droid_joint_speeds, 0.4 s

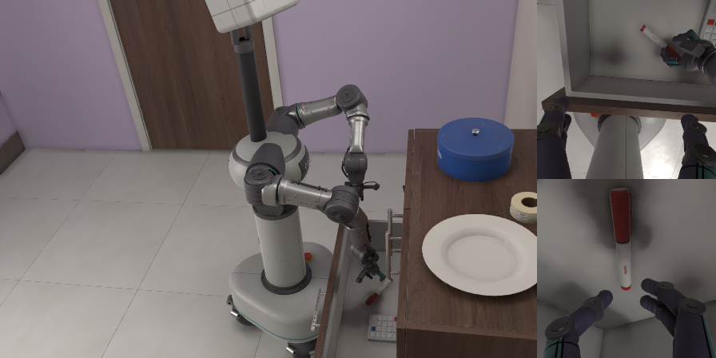R joints 86 5 12 83 -52 10 -106, 336 -104 82, 20 31 -93, -88 48 -3, 22, tips 0 -17 96, 8 17 97, -8 15 97. L joints 112 5 59 105 106 58 -1, 276 -6 290, 0 0 -100, 0 -100 0, 83, tips 0 50 96, 8 -49 97, -8 -49 97. Torso joints 22. Camera 469 -1485 1485, -25 78 -57, 97 22 -13

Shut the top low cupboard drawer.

[0.84, 0.19, -0.55, 1.29, 0.12, 1.09, -0.52, 0.93, 0.000, 0.016, 0.000, 0.000, -0.014, 0.000, 0.000, -0.019, 0.000, 0.00, 0.00, 0.00, 0.00, 0.00, 0.00, 0.00, 0.00, 0.000, 0.000, 0.000, 0.000, 0.000, 0.000, 0.000, 0.000, 0.000, -0.001]
